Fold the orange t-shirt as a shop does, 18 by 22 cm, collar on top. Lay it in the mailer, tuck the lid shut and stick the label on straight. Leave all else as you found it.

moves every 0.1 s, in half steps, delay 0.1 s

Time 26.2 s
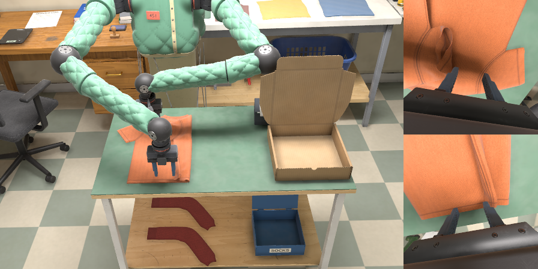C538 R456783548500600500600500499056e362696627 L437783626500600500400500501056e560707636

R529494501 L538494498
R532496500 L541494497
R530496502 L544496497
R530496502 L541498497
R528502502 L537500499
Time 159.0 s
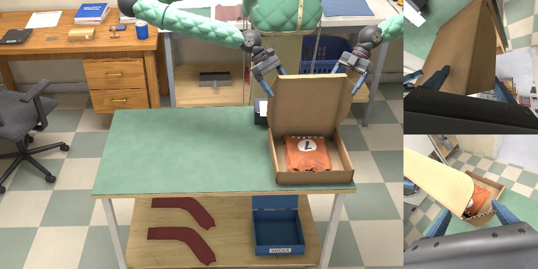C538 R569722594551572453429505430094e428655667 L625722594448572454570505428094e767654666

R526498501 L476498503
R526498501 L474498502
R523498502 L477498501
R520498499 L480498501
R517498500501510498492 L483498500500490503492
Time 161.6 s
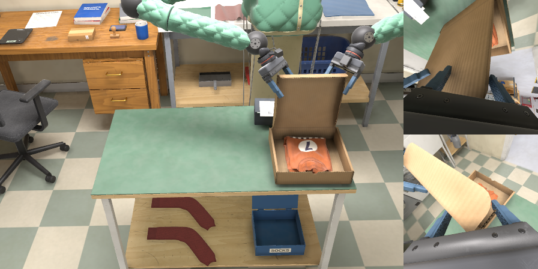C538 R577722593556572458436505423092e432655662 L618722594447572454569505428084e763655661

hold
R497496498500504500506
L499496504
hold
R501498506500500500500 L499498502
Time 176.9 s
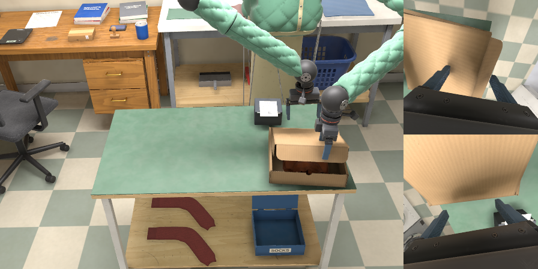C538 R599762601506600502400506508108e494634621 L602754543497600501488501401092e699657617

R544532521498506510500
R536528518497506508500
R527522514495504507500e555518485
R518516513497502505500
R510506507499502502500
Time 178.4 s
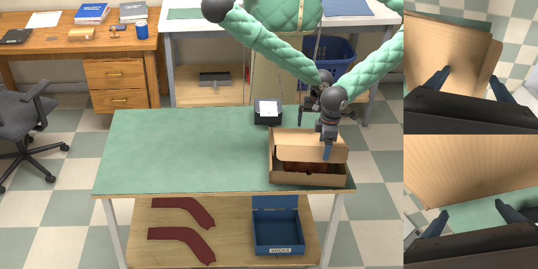C538 R609777605499600500401499512108e509646616 L602754543499600501488501401092e698657617

R500528503500500497500 L498506503500500497500
R502516501 L499502504
R502506501 L499498504501500498500
L500502507503500500500
L498502506503500500500
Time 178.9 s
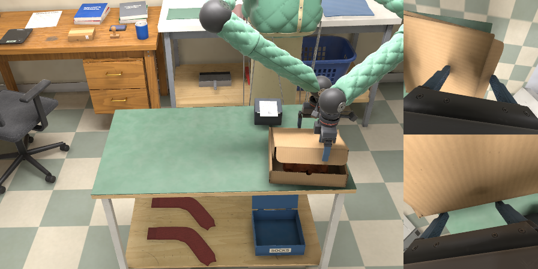C538 R610782605500600500401500512108e509651616 L602756544501600502488502401092e697659617

L501502506503500500500
L500506507506500499500
L499510512507500500500
L500512514508500499500
L501512513508500499500
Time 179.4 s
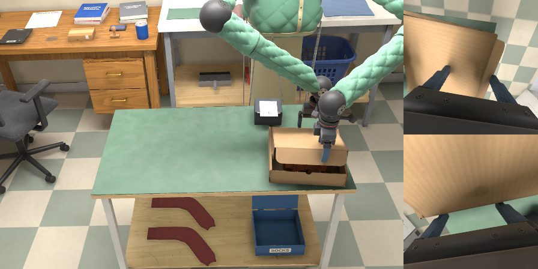C538 R609782605500600500401500512108e509651616 L602758545501600508488508401092e696661616

L500512510508500499500
L500514510508500499500
L500512510508500499500
L501512513508500499500
L501510513
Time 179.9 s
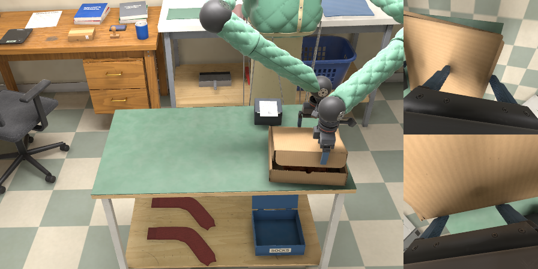C538 R609782605500600500401500512108e509651616 L603762547502599515488515402092e694664616

L500510510504500498500
L500506510
L500506510503500500500
hold
L501502506
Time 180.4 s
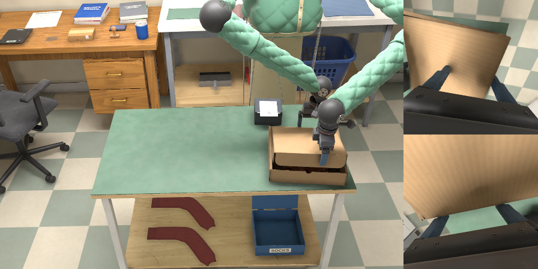C538 R610782605500600500401500512108e509651616 L603764549502599517488517402092e694665616

L499500504
hold
hold
L499500504503500500500
L499504504
L498508503506500499500
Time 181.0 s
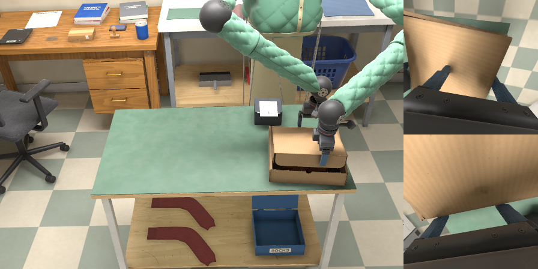C538 R610782605500600500401500512108e509651616 L603765549502598518488519402092e694666616

L498510503506500499500
L498510503506500499500
L499510504506500499500
L499510504506500499500
L499510504506500499500
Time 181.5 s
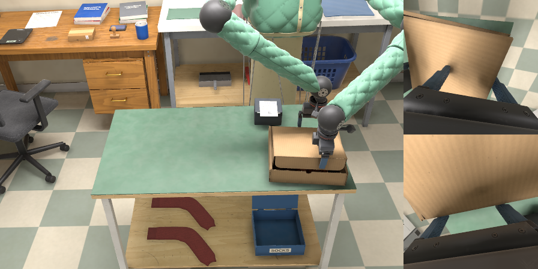C538 R610782605500600500401500512108e509651616 L603768549503597524489524404092e691669615

L498508503506500499500
L499506502
hold
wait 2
L499500502497500500500
L499502502493500500500
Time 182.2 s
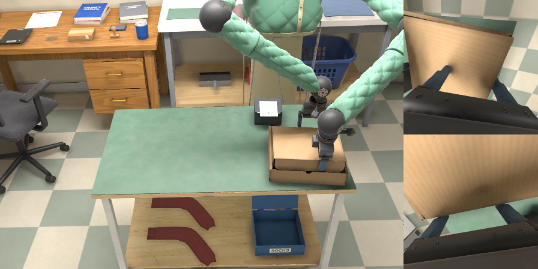C538 R609781605500600500401500512108e509651616 L603769549503596527489527404093e689670615

L499506502489500502500
L499506502486500502500
L499506502487498501500
L500504500490498500500
hold
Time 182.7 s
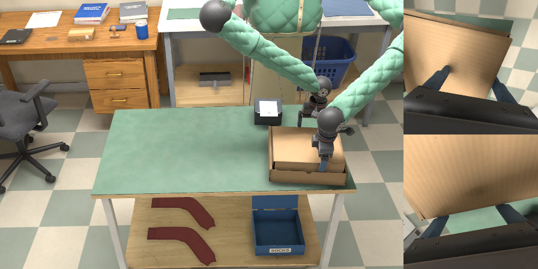C538 R610782605500600500401500512108e509651616 L603771548502598519489519402093e692670616

hold
L499500502497500500500
hold
L500498503497500500515
L499498502494500501500
L500498500493500500500
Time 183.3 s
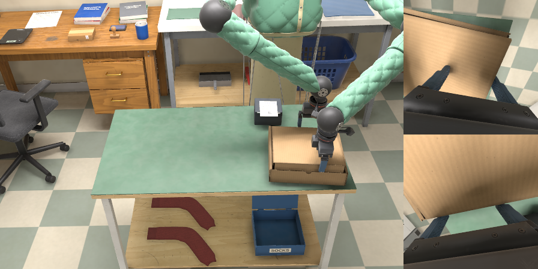C538 R610782605500600500401500512108e509651616 L603771548502599517489517402093e693670616

L500498500490500500500
L500496497489500502500
L500498497486500502500
L500500497482500502500
L500502497482500502500
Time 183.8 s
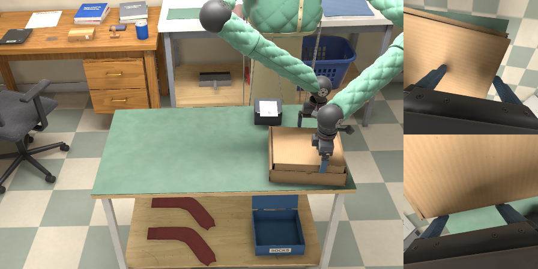C538 R609781605500600500401500512108e509651616 L603771547501600508489508401108e696668617

L498504499482500502500
L500506500484500501500
L499506502486502502500
L499506502490500500500
L499504502493500500500
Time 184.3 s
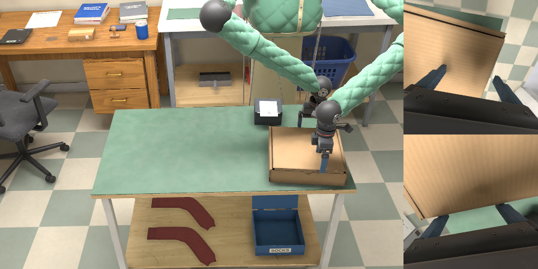C538 R610781605500600500401500512108e509651616 L603773547499600494488494401108e699667618

L499502502
L499502502497500500500
hold
hold
hold
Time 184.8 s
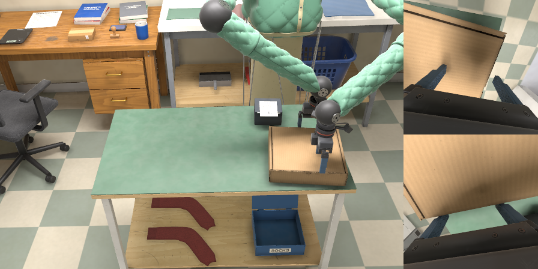C538 R610782605500600500401500512108e509651616 L603773547499600492489492401108e699667618

R497488508500500500460 L499490502497500500460
R498476513500500500460 L500478503497500500460
R497462515500500500460 L500462503500500500460
R493452517500498500460 L500454503500502500460e491482496
R481446513500498500460 L503452502498508499470e492480497
R471444514502496497468 L512452504498514496500e503486500
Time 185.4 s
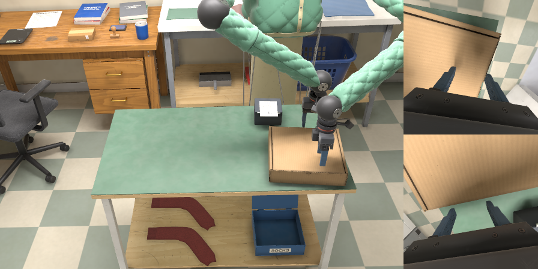C538 R609773608500600500401500511068e505644617 L603767547499600492487492401065e701661618

R465452515506486492500 L537450504498522496500
R461464517511474488500 L561452504496528495500
R458464515512468486500 L583448497496530495500
R454472517512466486500e428510526 L594458502497532493500
R456474518513468485500 L588466503497534493500e553486525
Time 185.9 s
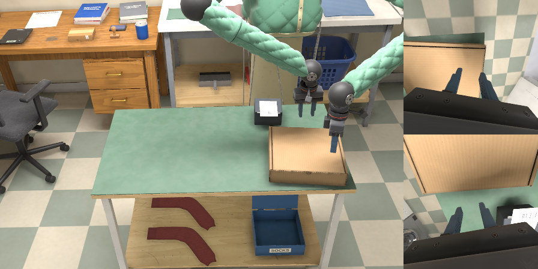C538 R599763611508599508401509492036e486641623 L618755547501599489465490407040e716653624

R457476516513468485500 L573472504496532495500e541486521
R454480514513468485500 L548480504496532495500
R451484514512466486500 L525488506497532493500
R455484512512468486500 L509490509497532493500
R458488512513468485500 L506494512496532495500
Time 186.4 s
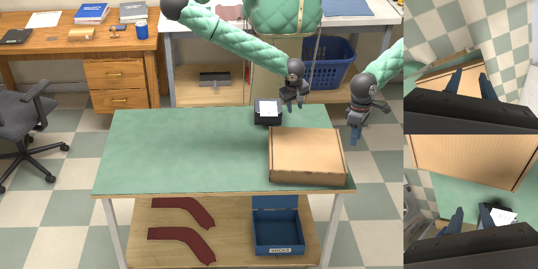C538 R587758614516596522409523465036e468646632 L632749548502599485438490422040e725649629

R460490511513468485500e462532520 L506494516496532495500
R464492509512468486500 L505492521496532495500
R468496507510468485500 L506492523496532495500
R471500507513468485500 L508498527496532495500
R472500505513468485500 L507494529496532495500
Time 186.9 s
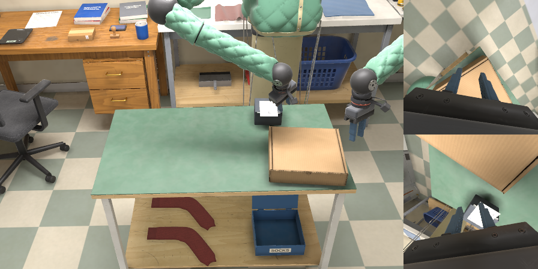C538 R577756616520590538427540444036e459653637 L633749552501598481418491444040e730647632

R474500506512468486500 L504494532496532495500
R474502506512466486500 L505496535496532495500
R475502504510468485500 L504496539497532493500
R475508504510468485500 L505496542497532493500
R475508504512468486500 L503496544496532495500
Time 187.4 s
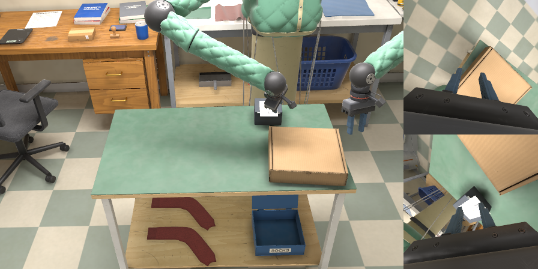C538 R570757617518583553453555431036e456661639 L634748561500597478404494471040e735645636

R479510505512468486500 L503496544496530495500
R481510503512468486500e522530486 L502496546496532495500
R483512503511472488500e522528486 L502496543496528495500
R486512502510474490500e522524486 L500498542498526496500
R489510502507478490500e521526488 L499498536498522496500
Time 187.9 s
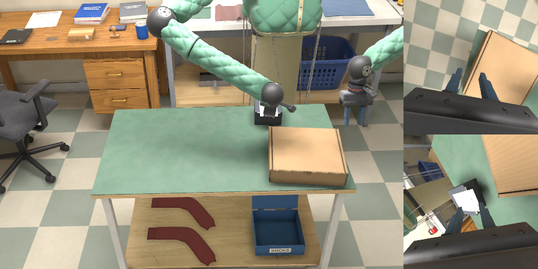C538 R565761617511574566480567428036e459667638 L635748572498597474400498498040e740644640

R492508504506482492500e521520488 L501498530498516496500
R493508503505488493500 L501498523500512497500
R496504502503492495500 L500496517498510499500
R496500502501494498500
R499498502
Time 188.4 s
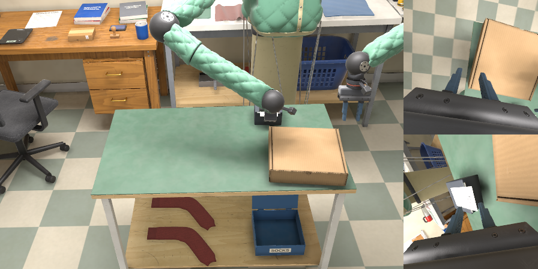C538 R563763617507571571494571430036e460670637 L635748578497596473401500512040e742643642

hold
hold
R501504508500502500506
R501510516
R503518524
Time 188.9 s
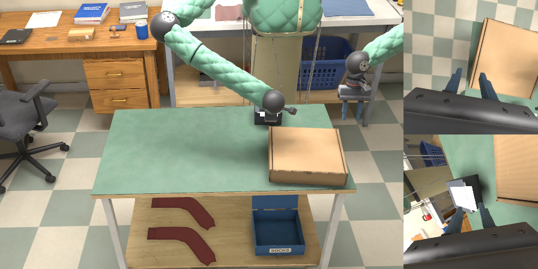C538 R563764618507571570493571430042e460670637 L635748578497596473401500512040e742643641

R505524528
R505526531 L500498503
R505526528
R504520522
R502514518
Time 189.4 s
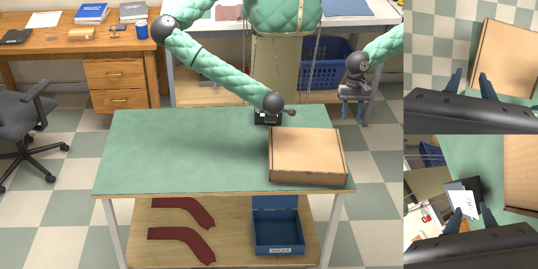C538 R565771624507571570493571430042e460674637 L635748578497596473401500512040e742643642

hold
R501502506
R500498503
hold
hold
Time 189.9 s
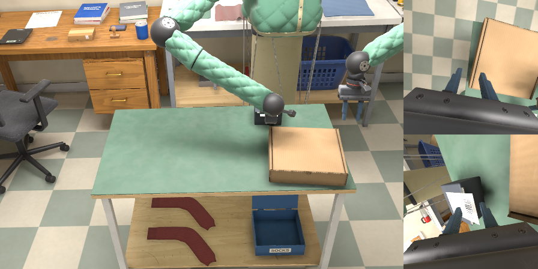C538 R565772626507571570493571430042e460675637 L635748578497596473401500512040e742643641

hold
R499498502500500500460
R499498502500500500460
R499498502500500500460
hold
hold
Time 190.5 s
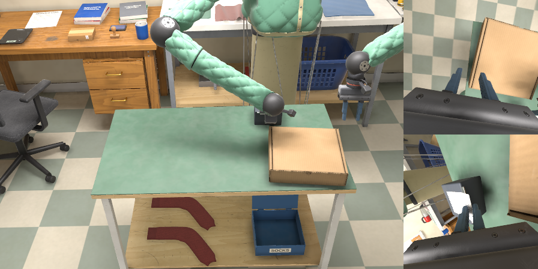C538 R565771626507570571494571430008e460675637 L635748578497596473401500512040e742643641

L499498502
hold
hold
hold
R500506503
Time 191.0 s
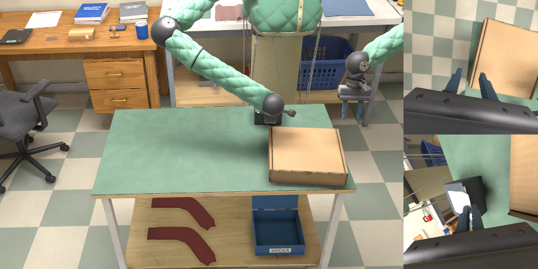C538 R565771626507569572494572431007e460675637 L635748578497596473401500512040e742643641

hold
hold
hold
R499506504
R501504506
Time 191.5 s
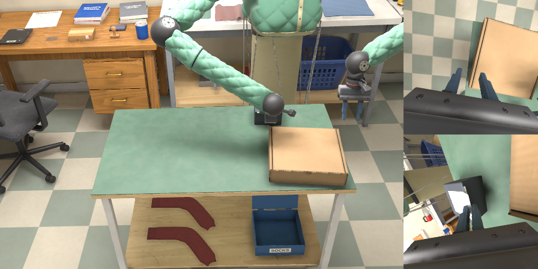C538 R565771626507569572494572431007e460675637 L635748578497596473401500512040e742643641

R500500510
R501498513
R501494513
R501492516
R501492513e502492497
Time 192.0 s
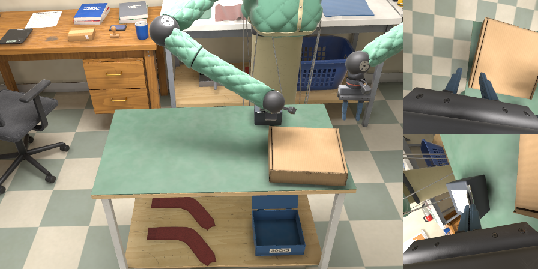C538 R565768627507570571494572431000e459674638 L635748578497596473401500512040e742643641

R501488516 Le487498491
R502482514
R500482510 L499494504500500500500
R500486507
R499492504
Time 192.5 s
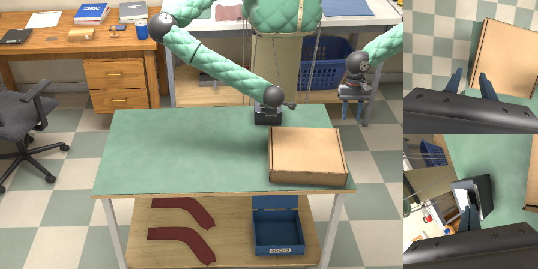C538 R565765630507571570493571430000e458671638 L635748578497596473401500512040e742642641

hold
hold
L499498502
hold
R500496503
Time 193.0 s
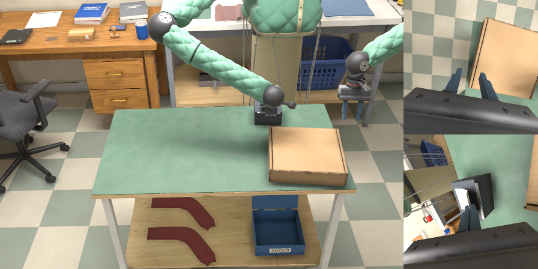C538 R565765630507571571493571430000e458671638 L635748578497596473401500512040e742642641

R499494504
R500492507
R499488509
R500484510
R500480510
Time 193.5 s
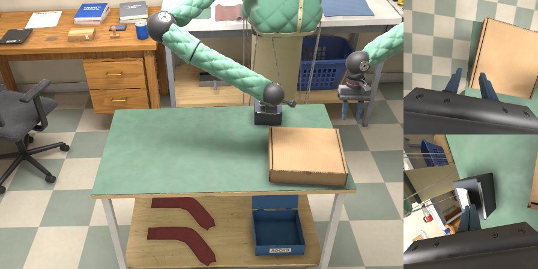C538 R565763631507571570493571430000e457670639 L635748578497596473401500512040e742642641

R501478513
R501476513
R500476510
R500474510
R501474513
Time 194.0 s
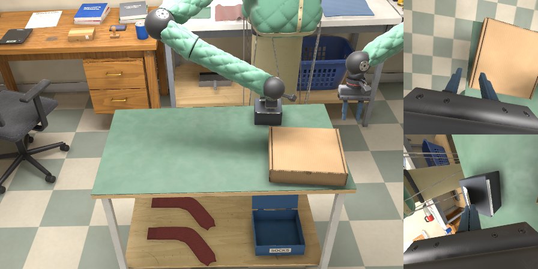C538 R566757633507571570493571430000e455667640 L635748578497596473401500512040e742642641

R502472511
R501472508
R500470503e506486495
R498468499
R498464489
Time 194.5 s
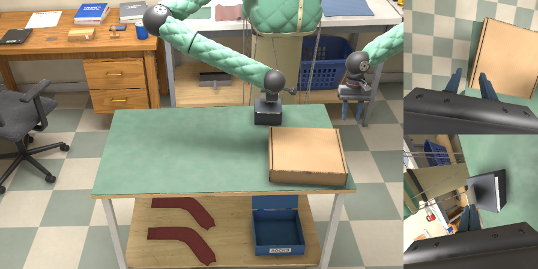C538 R566750634507571570493571430000e454663641 L635748578497596473401500512040e742642641

R497464481
R498468472
R500478466
R505486455
R513490446
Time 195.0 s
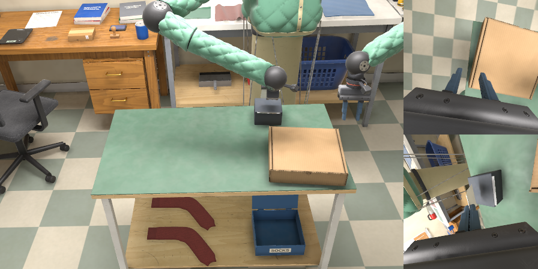C538 R566744626507571570493571430000e456660639 L635748578497596473401500512040e742642641

R523492436e548502466
R530494426e561502458 Le495510494
R536494420499502502500e571504454
R541496417
R542494412
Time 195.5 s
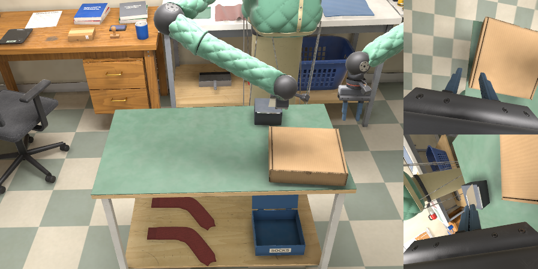C538 R574742605507570571492571430000e469660630 L635748578497596473401500512040e742642641

R537498416
R533498421
R531500424e581516464
R528500429
R526500431500502500500
